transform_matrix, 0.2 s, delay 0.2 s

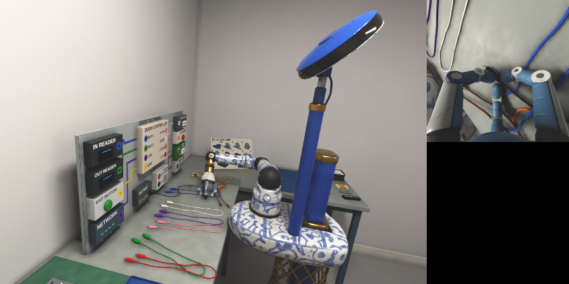R 403 -169 8, -6 53 -84, 9 -84 -54, 14, tips 0 -14 132, 13 6 132, -14 6 133. Base. Camera 137 1055 663, 19 -95 -24, -97 -22 8
matrix: 0.994 0.094 -0.064 0.403 0.113 -0.839 0.532 -0.169 -0.004 -0.535 -0.845 0.008; gripper: 0.014; thumb: 0.000 -0.014 0.132; index: 0.013 0.006 0.132; middle: -0.014 0.006 0.133
base: 0.000 0.000 0.000

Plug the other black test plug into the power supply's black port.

matrix: 0.993 0.094 -0.064 0.404 0.114 -0.837 0.535 -0.169 -0.003 -0.539 -0.842 0.006; gripper: 0.005; thumb: 0.000 -0.015 0.132; index: 0.006 0.003 0.133; middle: -0.006 0.004 0.133
